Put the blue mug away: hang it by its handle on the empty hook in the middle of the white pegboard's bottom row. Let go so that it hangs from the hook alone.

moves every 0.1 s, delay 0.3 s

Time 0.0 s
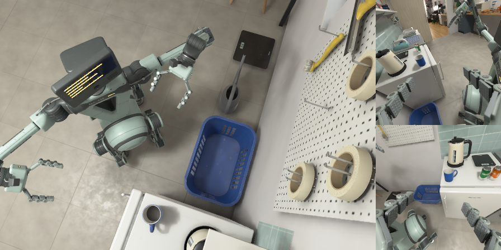C575 R383761267582557492469532411116e290798290 L481757345450544425417500556116e523799440

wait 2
Le498498503
hold
Le496496507
Le494493509
L501500500500500501460
L504501499500500503460
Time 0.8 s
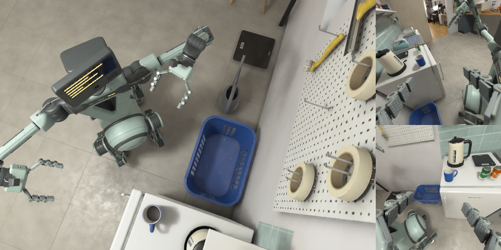C575 R383762267582557492469532411116e290798290 L481757345450544425417500556116e523798440

L508503497499501505460
L513505495498501509460
L518507490499501513463
L522510484501501516500
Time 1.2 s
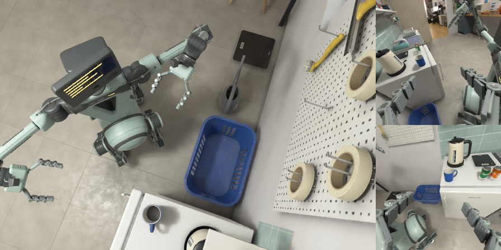C575 R383762267582557492469532411116e290798290 L482757345449543425417499556101e522798442

L522512479502500517500
L519515473504500517500
L515516468506501516500e502511489
L510516462508501515500e503501489
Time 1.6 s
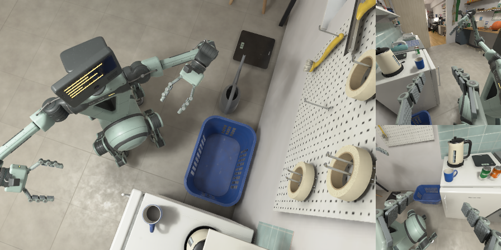C575 R383761267582557492469532411116e290798290 L489760341440531426420484558065e529814428

L504516458510501514500e505502479
L496516455511502512500e507505463
L489516453512502509500e506507453
L483515452513501507500
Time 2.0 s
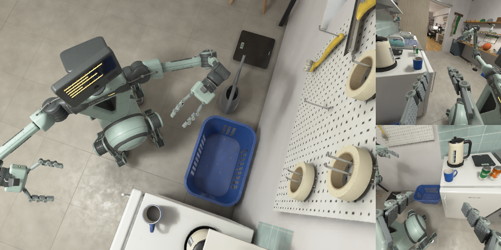C575 R383761267582557492469532411116e290798290 L496767327433522430428459556050e530821421

L477513454513501504500
L473513456513501502500
L471513458512500500500
L469513460512499498500
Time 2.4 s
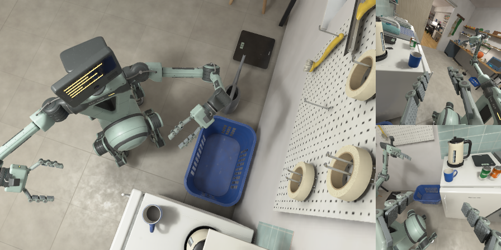C575 R383761267582557492469532411116e290798290 L491774306427524436438439548050e532823401

L466512462513498496500
L465512463513497494500
L464513464512496492500
L465514466512495490500
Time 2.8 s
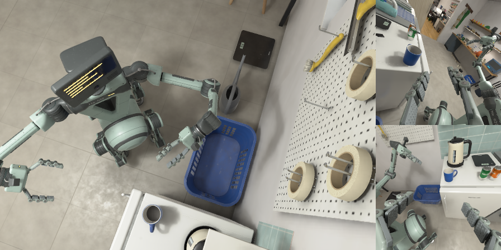C575 R383761267582557492468532411116e290798290 L478780287426536444438430536050e530820380

L467513468511494489500
L470512471510492488500
L474512474508491486500
L478511476507490485500
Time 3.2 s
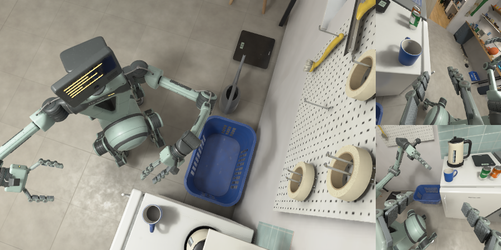C575 R383762267582557492468532411116e290798290 L462786271434555450429432519050e524810361

L483509478505490486500
L488507480504489486500e479472483
L493506482502488486500e480471487
L496503484501488485500
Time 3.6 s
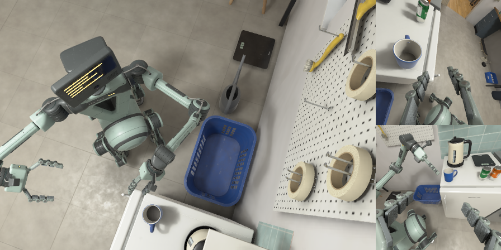C575 R383761267582557492469532411116e290798290 L449793258456576452414449499050e512796344

L499500485500488485500
L502498486498488486500
L505496487497488486500
L508493488497488487500
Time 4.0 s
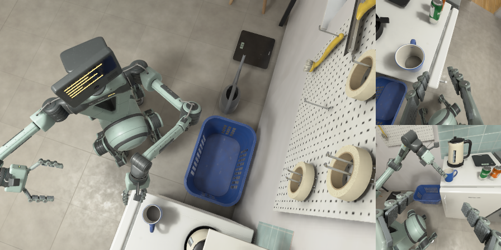C575 R383762267582557492469532411116e290798290 L446795251479584449407467484050e504786340

L509492489496489487500
L511495488496490488500
L511499487496491490500
L509503487497493492500
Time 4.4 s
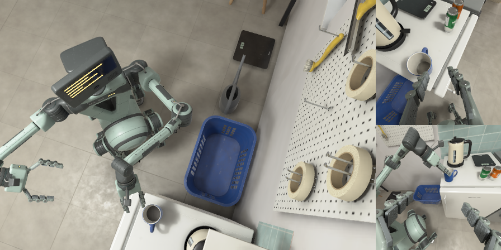C575 R383761267582557492469532411116e290798290 L448793245507583445407486467050e495778336

L507507489498496495500
L506508491499498498500
L504507494
hold
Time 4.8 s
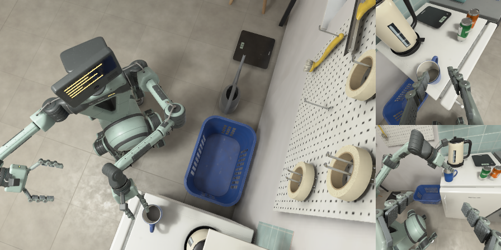C575 R383761267582557492469532411116e290798290 L453793239527578443411498455050e489774334

hold
hold
hold
L501507497
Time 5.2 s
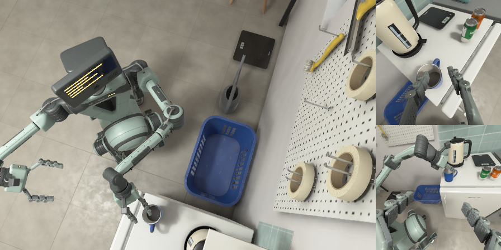C575 R383762267582557492469532411116e290798290 L455795236530577443412500453051e489775332

L503516494500500499500
L505525491
L506528490
L505522492
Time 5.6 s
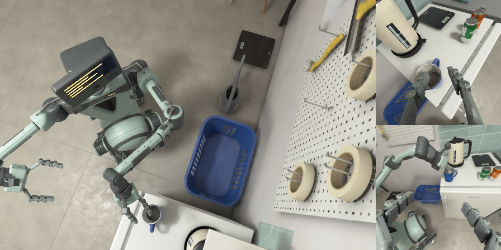C575 R383761267582557492469532411116e290798290 L455798235530577443412500453050e489776332

L503513495
L501505498
hold
hold
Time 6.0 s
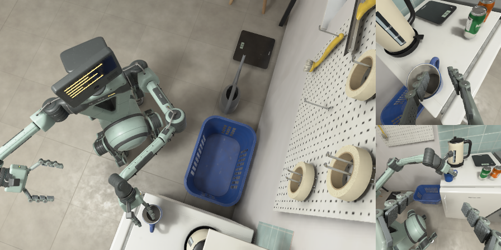C575 R383762267582557492469532411116e290798290 L457808232530576443412500453050e490781331

L500500500500500500460
L500500500500500500460
L500500500500500500460
hold
L500500500500500500460
hold
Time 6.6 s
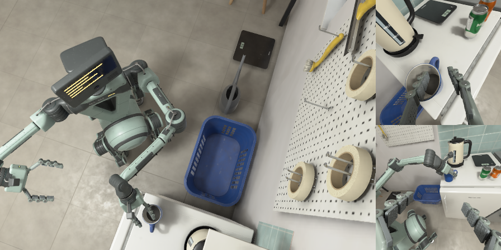C575 R383761267582557492469532411116e290798290 L457808231531576443412500453050e490782331

hold
hold
hold
hold
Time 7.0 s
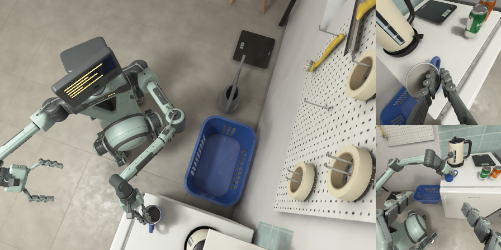C575 R383761267582557492469532411116e290798290 L457808231531576443412500453012e490782331

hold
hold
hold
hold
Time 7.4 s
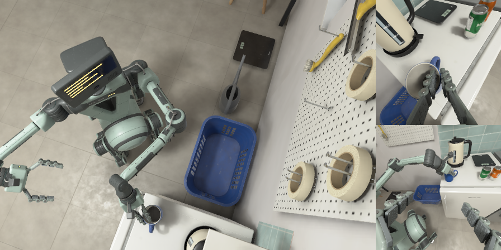C575 R383761267582557492469532411116e290798290 L457808231530576443412500453011e490782331

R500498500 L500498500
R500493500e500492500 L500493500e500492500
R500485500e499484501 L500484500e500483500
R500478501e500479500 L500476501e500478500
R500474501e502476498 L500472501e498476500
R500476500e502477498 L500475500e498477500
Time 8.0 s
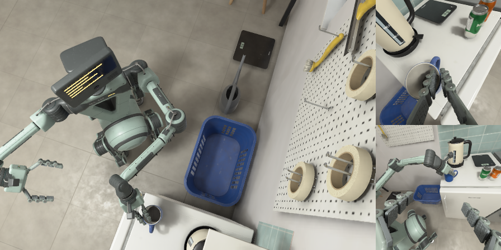C575 R383760267582557492469532411116e290797290 L457808231530577443412500453011e490781331

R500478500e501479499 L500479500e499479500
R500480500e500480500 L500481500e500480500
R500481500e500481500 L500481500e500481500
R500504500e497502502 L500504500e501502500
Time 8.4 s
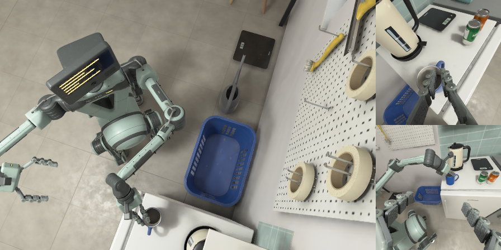C575 R383749267582557492469532411116e291787289 L457796231531576443412500453012e490770331

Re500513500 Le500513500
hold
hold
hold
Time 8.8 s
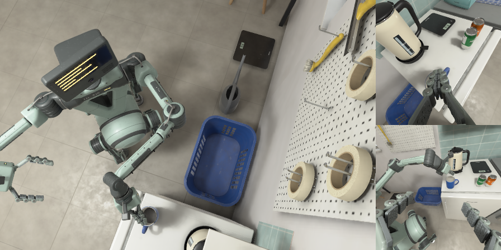C575 R383744268582557492469532411116e290781290 L457791232530576443412500453000e490765331

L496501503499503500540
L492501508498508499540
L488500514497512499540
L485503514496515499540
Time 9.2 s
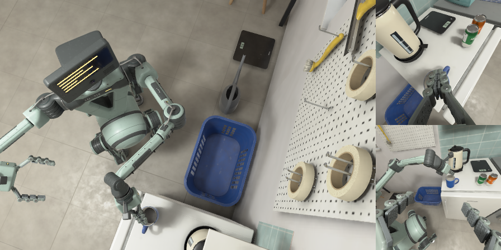C575 R383745267582557492469532411116e291783289 L457792232530576443412500453000e490767331

L490515505497512499540
L496526495499507499529
L501530489
L503528488500501500500
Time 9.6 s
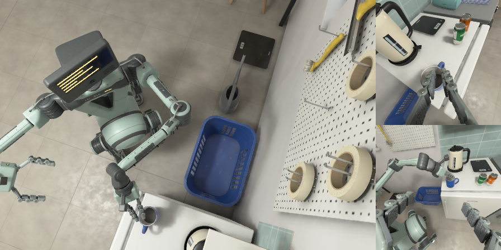C575 R383746267582557492469532411116e291783289 L452793236521573435405500469022e497769335

L502521490
L501513494
L501505498
hold
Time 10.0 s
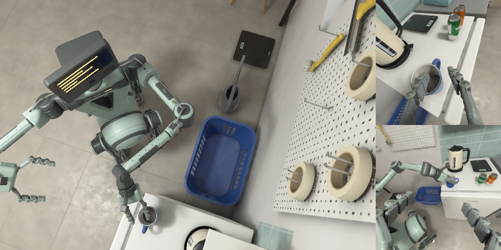C575 R383746267582557492469532411116e291783289 L452805233518572433403500475051e499776334

hold
L500500500500500500460
L500500500500500500460
L500500500500500500460
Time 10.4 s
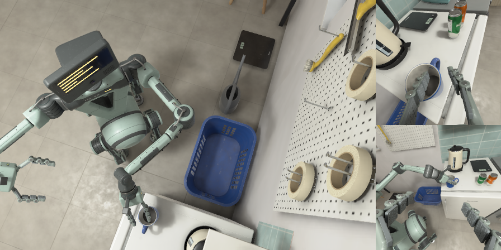C575 R383746267582557492469532411116e291783289 L452809231518572433403500475051e499777334

hold
L500500500500500500460
L500499500500500500464
hold
hold
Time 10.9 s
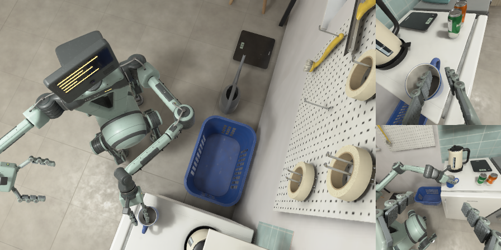C575 R383746267582557492469532411116e291783289 L452809231518572433403500475030e499778334

hold
hold
hold
L500493501
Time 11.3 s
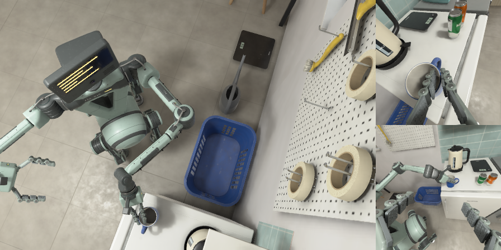C575 R383746267582557492469532411116e291783289 L452809231518572433403500475012e499778334

L501485502
L505473505
L508465508
L508467509
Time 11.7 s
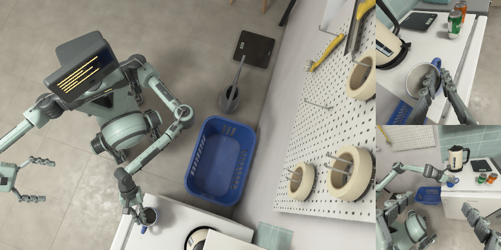C575 R383746267582557492469532411116e291783289 L452807231517572433403500475012e499777334

L507477507
L504489503
hold
hold
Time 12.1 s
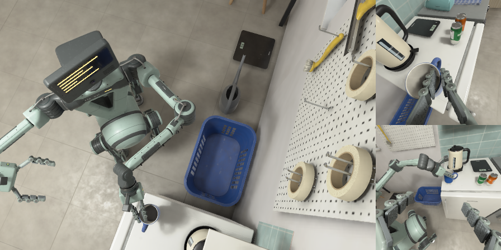C575 R383746267582557492469532411116e291783289 L455794235517572433403500475012e500772336

L503496504499500500500
L507493507
L513487512498499500500
L518483518496499500500
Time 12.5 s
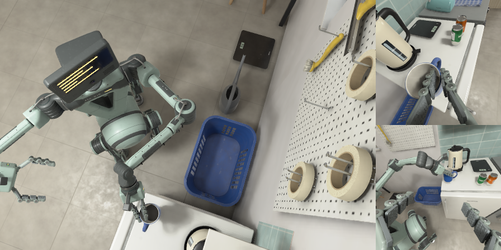C575 R383746267582557492469532411116e291783289 L456792235517572433403500475012e500770337

L525477524495498501500
L530473528495498501500e524494532
L532471530495498501500e524495535
L532470531494498501500e522497536
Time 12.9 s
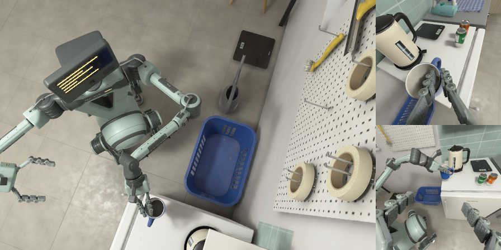C575 R383746267582557492469532411116e291783289 L463786241518569429403498474012e506770343

L533470531494497501500e521499537
L534470531494497501500e519500537
L534469531494498501500
L534469531494498501500
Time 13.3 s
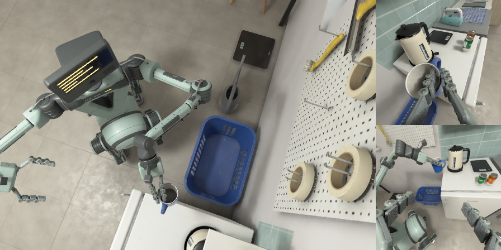C575 R383746267582557492469532411116e291783289 L477774255519562424404493471012e517768358

L533469531494497501500
L533469531494497501500
L533470531494498501500
L533470531493498501500
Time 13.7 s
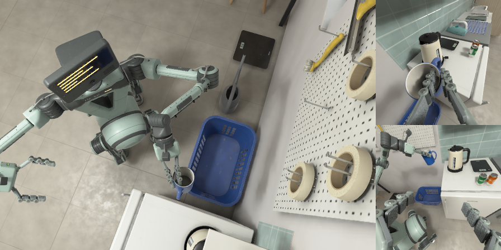C575 R383746267582557492469532411116e291783289 L493760268520555419406488469012e525769374

L533470532493497501500
L533470532494497501500e503502530
L533470531494497501500
L534469531494497500500
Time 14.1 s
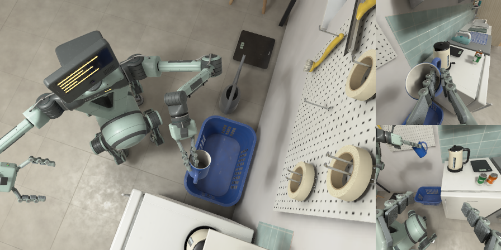C575 R383746267582557492469532411116e291783289 L508747282522547415407483467012e529772388

L534470531493498500500
L533470531493498501500
L533470531494497501500
L533469531494497501500
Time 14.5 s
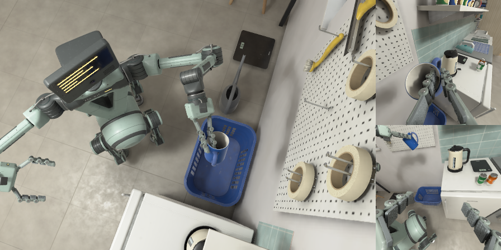C575 R383746267582557492469532411116e291783289 L523734296524540412409478465012e530773400

L533469531493497501500
L533470532493497501500
L533470532493497501500e498497511
L533470531493497500500
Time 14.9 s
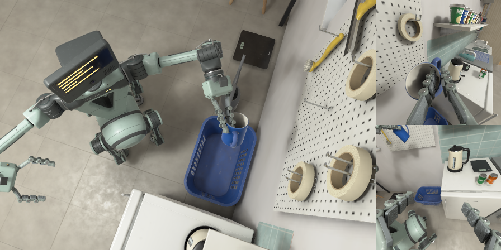C575 R383746267582557492469532411116e291783289 L540719312527531409411472464012e530774408

L533470531493498500500
L533471529493498501500
L533474524494497501500
L532478519495497500500
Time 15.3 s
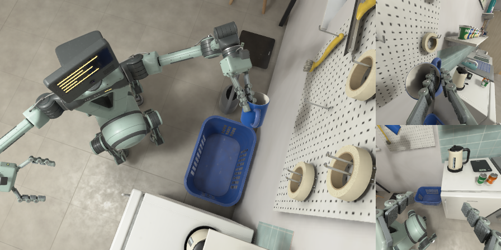C575 R383746267582557492469532411116e291783289 L555706326529522407413467465012e529772411

L527483513496498500500
L522489507
L516494501498499500500
L510497498
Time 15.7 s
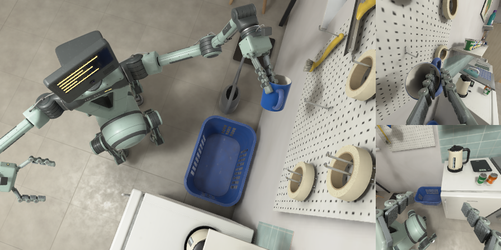C575 R383746267582557492469532411116e291783289 L568697334531516406414463465012e528768409

L505499498
hold
L499499500
hold
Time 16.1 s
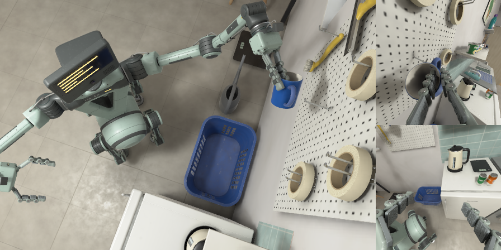C575 R383746267582557492469532411116e291783289 L574695335532515406414462465012e527765407

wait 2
L499499500
L499498500
hold
L499499500
hold
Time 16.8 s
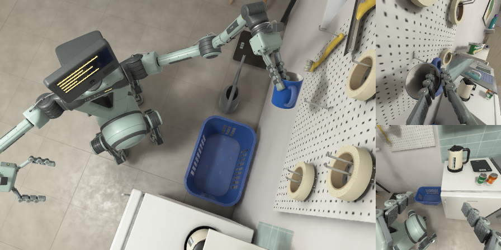C575 R383746267582557492469532411116e291783289 L574695335532515406415462465012e527765407

hold
L502499500
L505500500
L510500499500499500500
L514499498
L516499496
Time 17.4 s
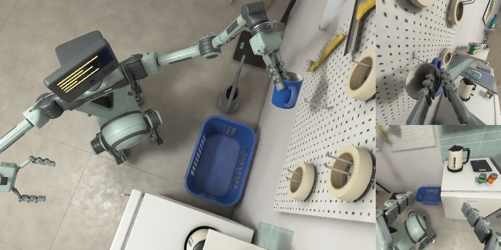C575 R383746267582557492469532411116e291783289 L575695335532515406415462465012e527765407

L516500496499499500500
L516500495
L517500495498500500500
L514503495494500500500
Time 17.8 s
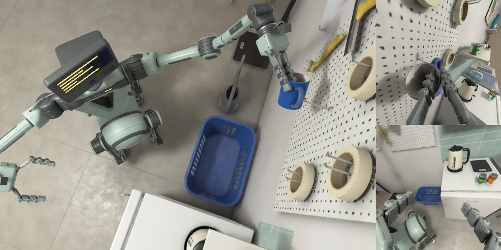C575 R383746267582557492469532411116e291783289 L580695333532515407415462464012e526762404

L510508496490500500500
L507513497485500501500
L504515496482500501500
L501514495482500501500
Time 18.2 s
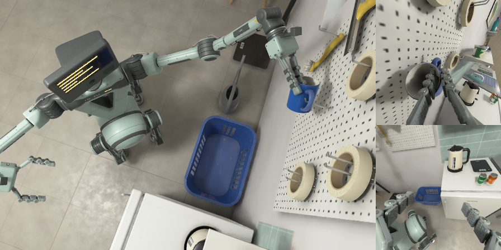C575 R383746267582557492469532411116e291783289 L587696331532511406415460466012e526762402

L500512495483501501500
L499509496487501500500
L499506497491500500500
hold
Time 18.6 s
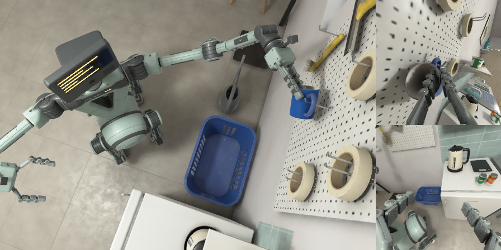C575 R383746267582557492469532411116e291783289 L590702329533488406416451476012e531781412

hold
L500500500
hold
hold
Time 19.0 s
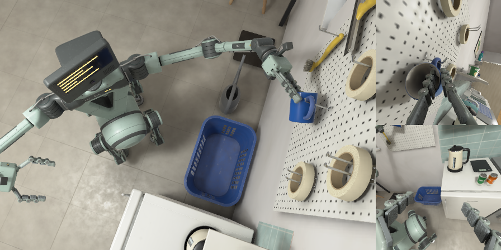C575 R383746267582557492469532411116e291783289 L589705327533474409416447484012e531788419

hold
L500501500
L501501500
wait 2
L501502500500500501530
hold
